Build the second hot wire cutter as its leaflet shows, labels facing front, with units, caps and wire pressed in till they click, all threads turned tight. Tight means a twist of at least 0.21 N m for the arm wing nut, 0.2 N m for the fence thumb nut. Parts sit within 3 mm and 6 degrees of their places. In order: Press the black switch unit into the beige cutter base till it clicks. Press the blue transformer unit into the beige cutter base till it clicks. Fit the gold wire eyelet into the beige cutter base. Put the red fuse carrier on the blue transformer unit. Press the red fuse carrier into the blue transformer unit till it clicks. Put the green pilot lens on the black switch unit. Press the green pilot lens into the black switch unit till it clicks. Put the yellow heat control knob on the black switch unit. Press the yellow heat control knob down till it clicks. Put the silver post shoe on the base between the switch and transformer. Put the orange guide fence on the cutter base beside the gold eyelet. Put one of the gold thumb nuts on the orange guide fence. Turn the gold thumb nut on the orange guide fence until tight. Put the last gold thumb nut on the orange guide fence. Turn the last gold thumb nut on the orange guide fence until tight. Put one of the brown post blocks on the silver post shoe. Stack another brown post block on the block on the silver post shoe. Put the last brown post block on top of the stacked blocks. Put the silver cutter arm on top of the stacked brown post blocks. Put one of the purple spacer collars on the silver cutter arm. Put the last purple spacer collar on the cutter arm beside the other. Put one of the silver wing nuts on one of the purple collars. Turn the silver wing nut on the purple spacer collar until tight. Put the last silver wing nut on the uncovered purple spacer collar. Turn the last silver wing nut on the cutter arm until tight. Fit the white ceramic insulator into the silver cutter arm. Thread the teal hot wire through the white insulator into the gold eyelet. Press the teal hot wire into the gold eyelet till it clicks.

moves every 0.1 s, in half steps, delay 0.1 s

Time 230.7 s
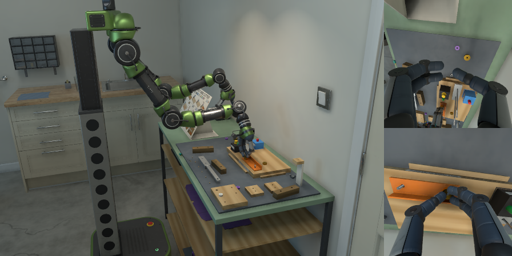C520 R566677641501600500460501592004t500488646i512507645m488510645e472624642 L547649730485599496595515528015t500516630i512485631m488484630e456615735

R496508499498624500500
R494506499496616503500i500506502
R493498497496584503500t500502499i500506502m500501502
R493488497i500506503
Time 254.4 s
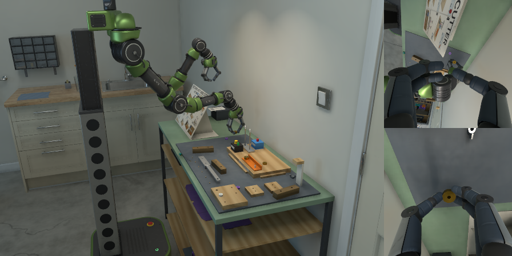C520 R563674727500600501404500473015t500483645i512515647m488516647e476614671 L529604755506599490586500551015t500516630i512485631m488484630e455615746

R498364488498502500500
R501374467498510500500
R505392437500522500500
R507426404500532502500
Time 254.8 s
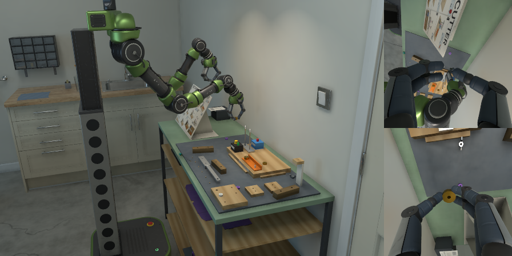C520 R563651724501600500403501476015t500483645i512515647m488516647e476614670 L529604756506599490586500551015t500516630i512485631m488484630e455615746

R509462380500540502500 L498498498
R509492367498544502500
R511506363498546500500
R511514363498546500500
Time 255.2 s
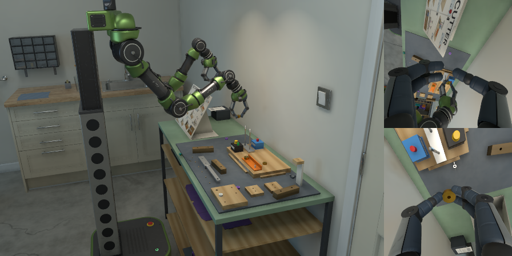C520 R565645704500600501400500499015t500483645i512515647m488516647e476617664 L529604755506599490586500551015t500516630i512485631m488484630e455615746

R511516363498546500500
R511516363500546500500
R511516363500546500500
R511514363498546500500
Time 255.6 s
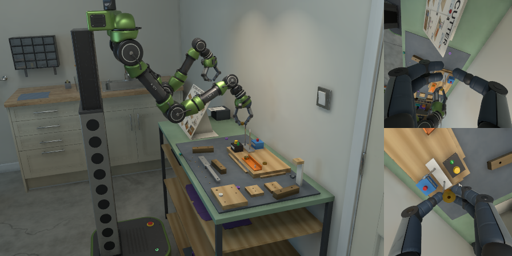C520 R567648680500600501404500527015t500483645i512515647m488516647e474621655 L529604756506599490586500551015t500516630i512485631m488484630e455615746

R511516365498546500500
R511514365498546500500
R511514365500546500500
R509514365498546500500
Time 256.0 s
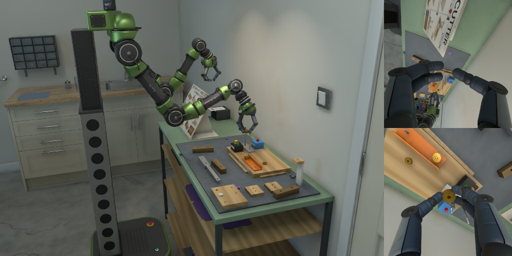C520 R569651656500600501415500553015t500483645i512515647m488516647e474622647 L529604755506599490586500551015t500516630i512485631m488484630e455615746

R509516365498546500500
R509516365498548500500
R511516365500546500500
R509532380500542500500
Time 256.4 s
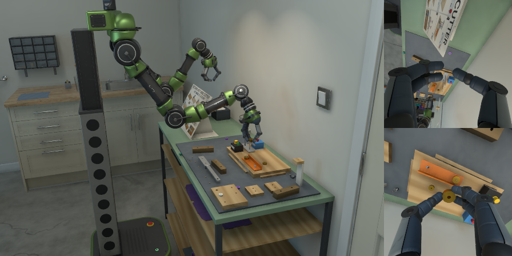C520 R571654633500600501433499574015t500483645i512515647m488516647e476622639 L529604755506599490586500551015t500516630i512485631m488484630e455615746

R507560404498532500500
R503578439498522500500
R500576470
R499554492
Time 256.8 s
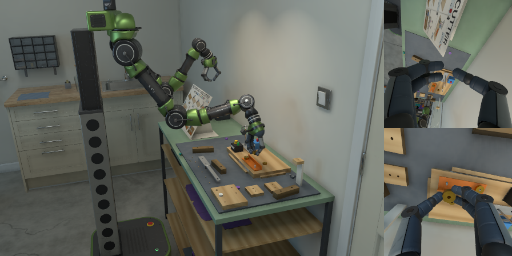C520 R573664617499600501448499585015t500483645i512515647m488516647e479621633 L529604755506599490586500551015t500516630i512485631m488484630e455615746

R496528501
hold
R496500501500500498500
hold
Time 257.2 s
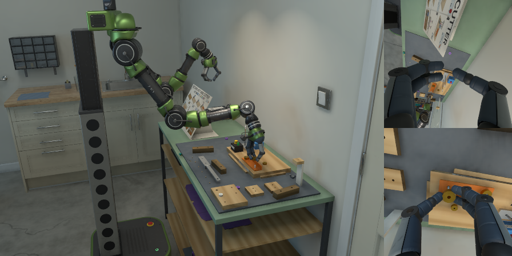C520 R573670616499600500449499586015t500483645i512515647m488516647e478621633 L529604755506599490586500551015t500516630i512485631m488484630e455615746

hold
R498506500
R500516500502500502500
R500524500505500503500
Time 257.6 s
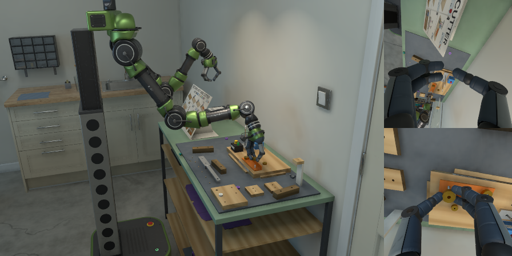C520 R573671616500600500449500586015t500483645i512515647m488516647e477621633 L529604755506599490586500551015t500516630i512485631m488484630e455615746

R500522500507500503500
R498516500
hold
R498504502500500500500t500508498i500492497m500492497
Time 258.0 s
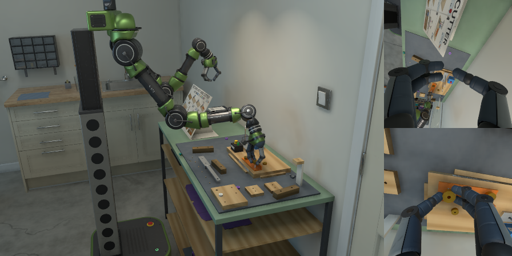C520 R573675616498600504449496586015t500483645i512515647m488516647e479621632 L529604755506599490586500551015t500516630i512485631m488484630e455615746

R498508502
R498512502
R498512500
R498508500
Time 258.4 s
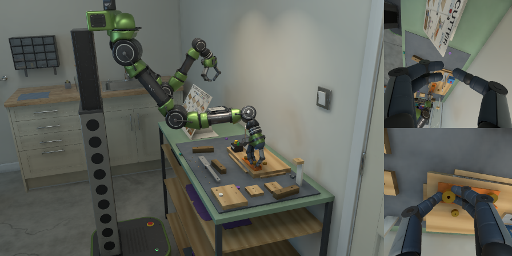C520 R574676616498600503449496586015t500483646i512514647m488516646e479620632 L529604755506599490586500551015t500516630i512485631m488484630e455615746

hold
hold
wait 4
R496496503
hold
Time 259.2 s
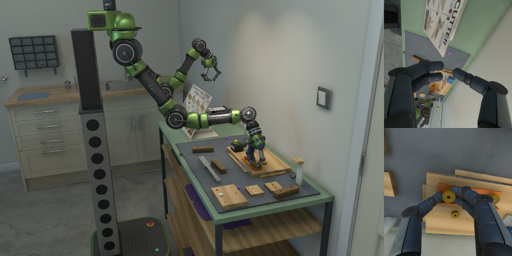C520 R574677616498600503449496586015t500483646i512514647m488516646e479620632 L529604755506599490586500551015t500516630i512485631m488484630e455615746

hold
hold
R498502500
R498504500
R498508500
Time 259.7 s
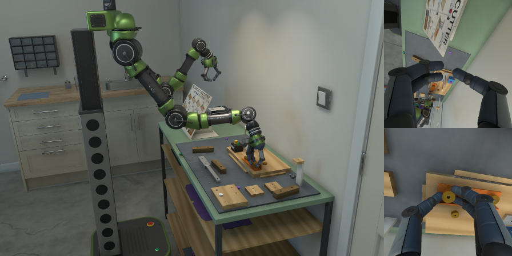C520 R573678616498600503449496586015t500483646i512514647m488516646e479621633 L529604755506599490586500551015t500516630i512485631m488484630e455615746

R498506500500502500500
R496504501500518500500
R496500501500534500500t500507498i500495498m500494498
R496500501500532500500t500502499i500498499m500498499
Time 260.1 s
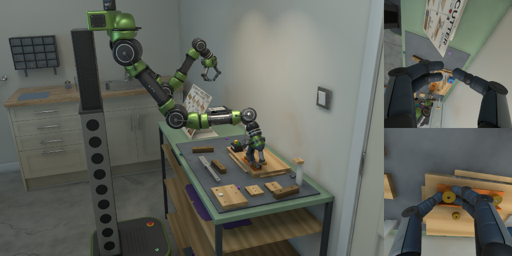C520 R573679616498600504454496589015t500483646i512514647m488516647e479620633 L529604755506599490586500551015t500516630i512485631m488484630e455615746

Rt500499500i500501500m500501500
Rt500497500i500502500m500502500
R498498500500502500500t500496500i500503500m500503500
R498498500t500496500i500505500m500504500
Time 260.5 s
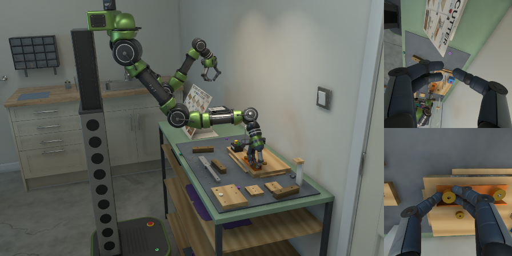C520 R573679616498600504464496593019t500481646i512516647m488518647e481619633 L529604755506599490586500551015t500516630i512485631m488484630e455615746

Ri500505500m500504500
Rm500502500
hold
hold
hold
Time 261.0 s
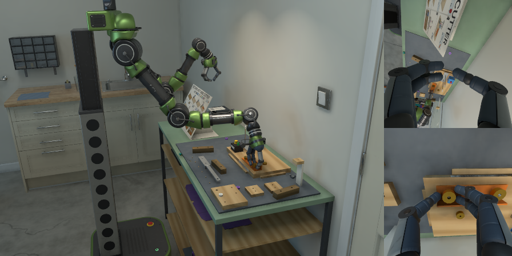C520 R573679616498600504464496593027t500477646i512521647m488522647e481619633 L529604755506599490586500551015t500516630i512485631m488484630e455615746

hold
R496488501
R496478501
R496470501
R496470501t500505500i500496500m500495500
R498478502493500497500t500506500i500495500
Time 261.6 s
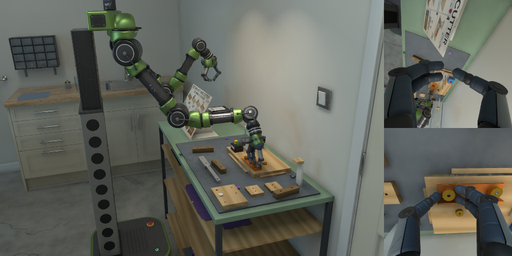C520 R573676616499600504464496593027t500477646i512521647m488522647e481619633 L529604755506599490586500551015t500516630i512485631m488484630e455615746

R498488502489500495500t500506500i500495500m500495500
R498494502489500495500t500506500i500495500m500494500
R498498502t500506500i500495500m500495500
R498510502i500495500m500494500
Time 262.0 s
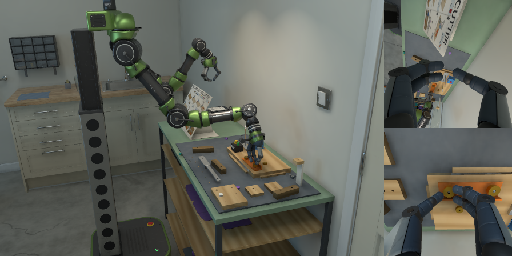C520 R573674616501600499464501593016t500484646i512516647m488516647e480620634 L529604755506599490586500551015t500516630i512485631m488484630e455615746

R496522501500506500500t500502500i500499500m500499500
R496520501500538500500t500507497i500495498m500495498
R496512499500576500500t500501499i500497500m500498500
R496510499500602500500
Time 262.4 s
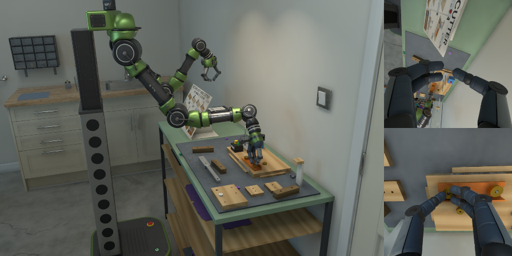C520 R573675617501600499470501595006t500488646i512513646m488511645e481619634 L529604755506599490586500551015t500516630i512485631m488484630e455615746

R496510499500614502500t500504498i500498499
R495510497500616502500t500510496i500494497m500496499
R493508497498610502500t500515493i500491495m500493497
R493498497498578502500t500516493i500490496m500492497
